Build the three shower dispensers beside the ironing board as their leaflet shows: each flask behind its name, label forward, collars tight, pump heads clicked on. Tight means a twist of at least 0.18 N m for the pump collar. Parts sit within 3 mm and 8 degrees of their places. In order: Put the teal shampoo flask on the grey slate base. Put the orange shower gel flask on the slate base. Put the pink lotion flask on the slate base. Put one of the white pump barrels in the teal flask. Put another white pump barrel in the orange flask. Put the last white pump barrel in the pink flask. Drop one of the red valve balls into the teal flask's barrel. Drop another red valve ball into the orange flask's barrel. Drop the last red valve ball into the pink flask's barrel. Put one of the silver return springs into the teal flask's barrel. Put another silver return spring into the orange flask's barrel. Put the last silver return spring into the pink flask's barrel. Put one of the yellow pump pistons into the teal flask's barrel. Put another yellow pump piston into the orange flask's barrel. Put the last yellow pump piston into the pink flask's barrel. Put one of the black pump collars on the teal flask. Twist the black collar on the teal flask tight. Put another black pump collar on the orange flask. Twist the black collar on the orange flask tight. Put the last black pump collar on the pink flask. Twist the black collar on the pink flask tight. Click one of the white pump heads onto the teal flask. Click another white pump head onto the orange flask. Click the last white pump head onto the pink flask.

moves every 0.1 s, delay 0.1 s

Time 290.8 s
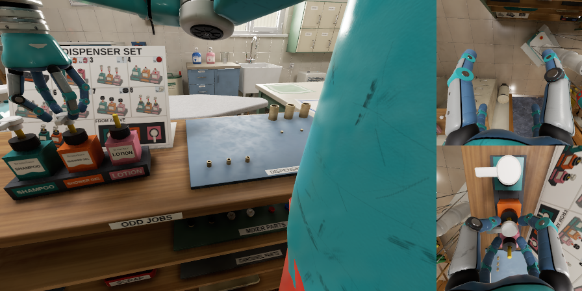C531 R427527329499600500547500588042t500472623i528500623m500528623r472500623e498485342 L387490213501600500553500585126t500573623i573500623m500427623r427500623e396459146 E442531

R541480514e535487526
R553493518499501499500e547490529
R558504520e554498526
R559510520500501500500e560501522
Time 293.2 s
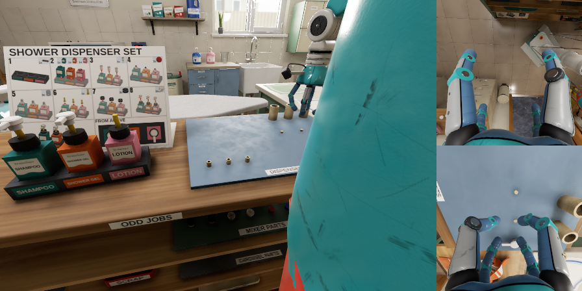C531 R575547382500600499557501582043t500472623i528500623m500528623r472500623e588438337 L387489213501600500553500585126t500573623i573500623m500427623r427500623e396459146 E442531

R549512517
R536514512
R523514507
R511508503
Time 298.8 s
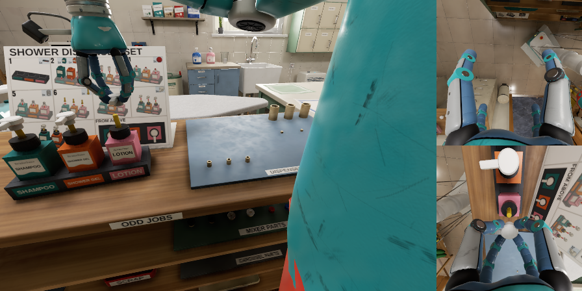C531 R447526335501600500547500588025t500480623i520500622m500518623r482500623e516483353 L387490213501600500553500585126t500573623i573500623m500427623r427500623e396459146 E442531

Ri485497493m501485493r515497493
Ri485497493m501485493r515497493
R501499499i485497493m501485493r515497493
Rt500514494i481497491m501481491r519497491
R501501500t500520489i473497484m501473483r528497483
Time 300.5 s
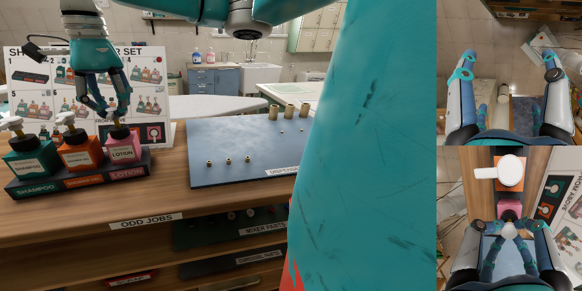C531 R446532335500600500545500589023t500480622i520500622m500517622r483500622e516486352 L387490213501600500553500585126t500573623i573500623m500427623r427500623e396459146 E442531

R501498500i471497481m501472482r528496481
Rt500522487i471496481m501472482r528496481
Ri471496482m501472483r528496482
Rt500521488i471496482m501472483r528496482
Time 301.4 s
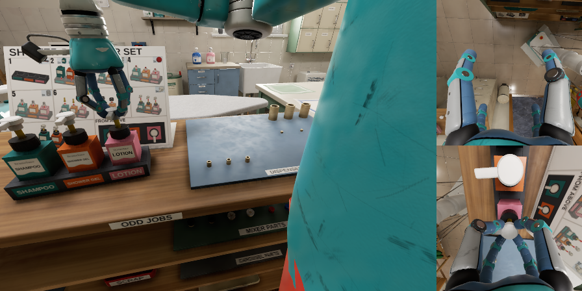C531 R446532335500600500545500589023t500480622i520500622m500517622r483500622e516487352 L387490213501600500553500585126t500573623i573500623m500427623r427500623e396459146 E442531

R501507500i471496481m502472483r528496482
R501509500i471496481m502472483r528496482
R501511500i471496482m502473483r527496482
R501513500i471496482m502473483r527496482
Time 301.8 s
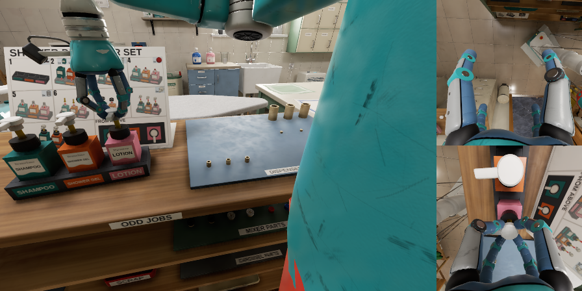C531 R446532335499600500545500589023t500481622i520500622m500517622r483500622e516487352 L387490213501600500553500585126t500573623i573500623m500427623r427500623e396459146 E442531

R501515500500500499500m500471480r529500481
R500500501500500500500
R500499500500500499500
R500501500
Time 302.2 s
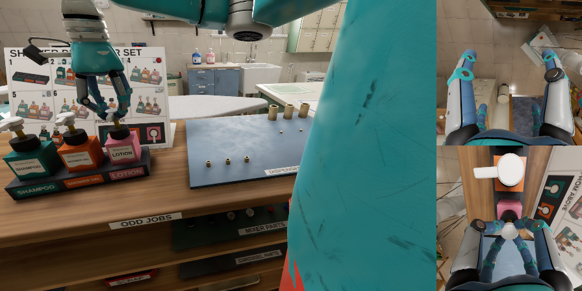C531 R446532335499600500545500589023t500480622i520500622m500517622r483500622e516487352 L387490213501600500553500585126t500573623i573500623m500427623r427500623e396459146 E442531

hold
hold
hold
hold
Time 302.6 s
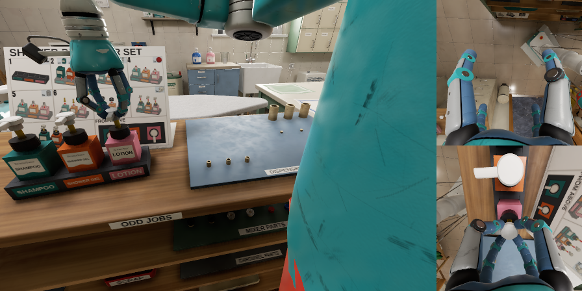C531 R446532335500600500545500589023t500480622i520500622m500517622r483500622e516487352 L387489213501600500553500585126t500573623i573500623m500427623r427500623e396459146 E442531

hold
R501499500
hold
hold
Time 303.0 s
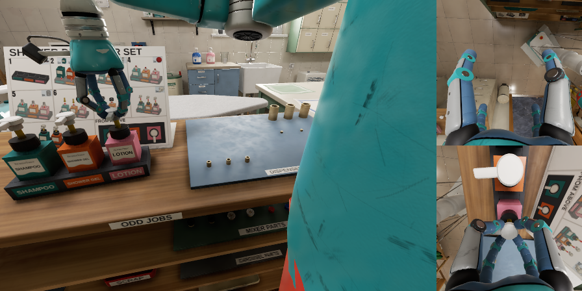C531 R446532335500600500545500589023t500480622i520500622m500517622r483500622e516487352 L387489213501600500553500585126t500573623i573500623m500427623r427500623e396459146 E442531

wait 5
Rt500518491i475500486m500475485r525500485
Rt500508497i489500495m500489495r511500495
Rt500499500i501500500m500501500r499500500
Rt500498500i502500500m500502500r498500500
Rt500497500i502500500m500502500r498500500
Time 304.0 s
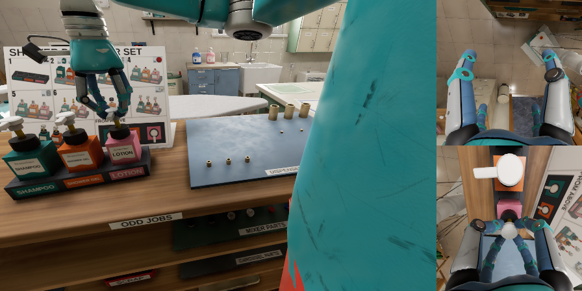C531 R446532335500600500545500589028t500478623i522500622m500519622r481500622e516487352 L387490213501600500553500585126t500573623i573500623m500427623r427500623e396459146 E442531

Rt500497500i503500500m500503500r497500500
Rt500494500i506500500m500509500r491500500
R501498499
hold
Ri502500501m500503501r497500501
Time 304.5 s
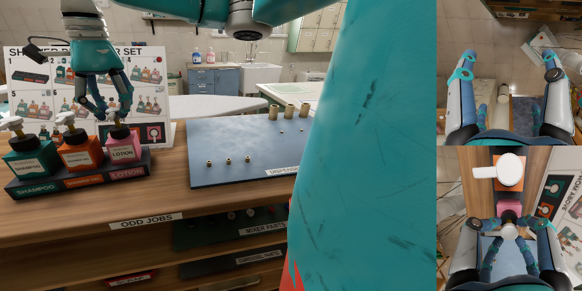C531 R446532335500600500545500589041t500472623i527500622m500527622r473500622e516487352 L387490213501600500553500585126t500573623i573500623m500427623r427500623e396459145 E442531

R500497500
R501489500
R502478499
R507465499e502480504
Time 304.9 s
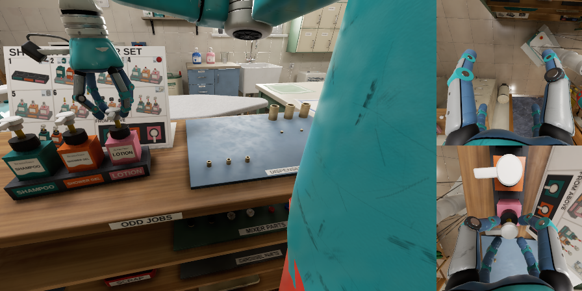C531 R446529335500600500545500589044t500471623i529500623m500529623r471500623e516485352 L387490213501600500553500585126t500573623i573500623m500427623r427500623e396459145 E442531

R514457500e508470507
R527464502e523465511
R540476504e538471513
R548484505
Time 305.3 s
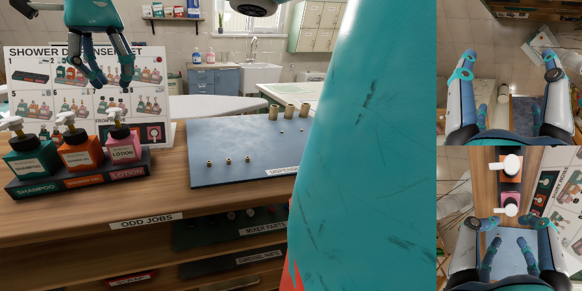C531 R457513336500600500545500589044t500471623i529500623m500529623r471500623e526471357 L387490213501600500553500585126t500573623i573500623m500427623r427500623e396459146 E442531

R551488505
R550489506
R548490505
R541492504
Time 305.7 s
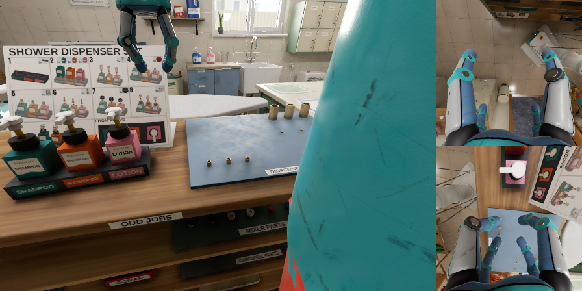C531 R476509338500600500546500589044t500471623i529500623m500529623r471500623e547466359 L387489213501600500553500585126t500573623i573500623m500427623r427500623e396459146 E442531

R532494503
R518496502
R506497500
hold
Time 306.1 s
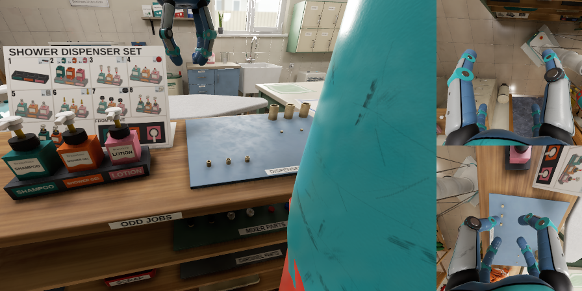C531 R487507340500600500546500589044t500471623i529500623m500529623r471500623e557462358 L387489213501600500553500585126t500573623i573500623m500427623r427500623e396459146 E442531

hold
hold
R501499500
hold
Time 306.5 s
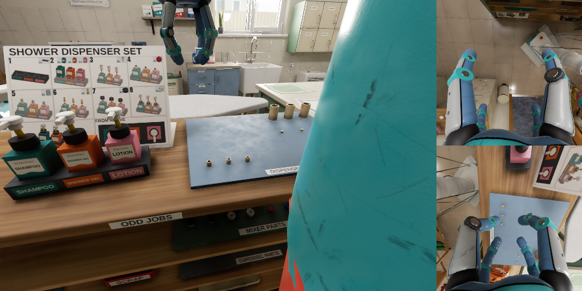C531 R487507339500600500545500589044t500471623i529500623m500529623r471500623e557462358 L387489213501600500553500585126t500573623i573500623m500427623r427500623e396459146 E442531

hold
hold
hold
hold
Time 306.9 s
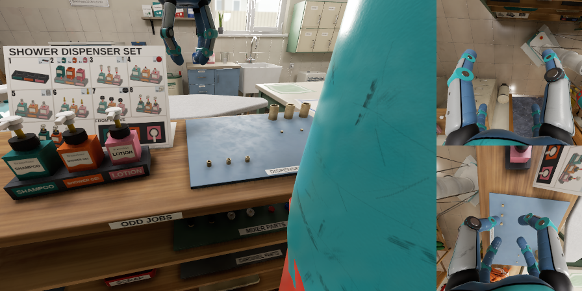C531 R487507340500600500546500589044t500471623i529500623m500529623r471500623e557462358 L387489213501600500553500585126t500573623i573500623m500427623r427500623e396459146 E442531

hold
hold
hold
hold
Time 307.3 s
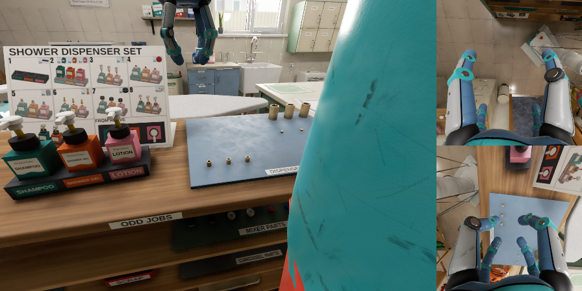C531 R487507340500600500546500589044t500471623i529500623m500529623r471500623e557462358 L387489213501600500553500585126t500573623i573500623m500427623r427500623e396459146 E442531

done
